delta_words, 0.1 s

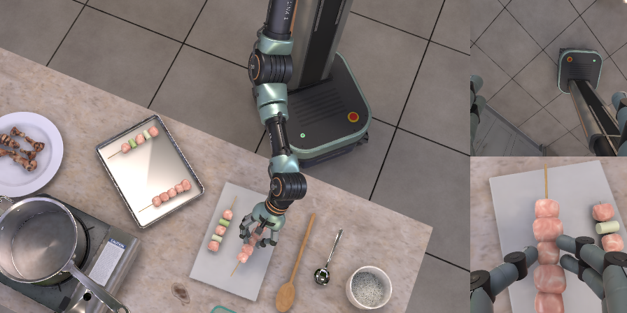R 49 1513 293, -35 84 -41, -85 -10 52, 19, tips 0 -19 145, 12 15 146, -12 19 146. L 760 1145 875, 0 100 0, -93 0 -36, 126, tips 0 75 145, 12 -74 147, -12 -74 147. Camera 1585, 0 94 34, 100 0 0

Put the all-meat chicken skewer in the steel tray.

R up 1 tipaway 0 close 15t500510496i500494498m500492498 L up 19 near 1 tipaway 0
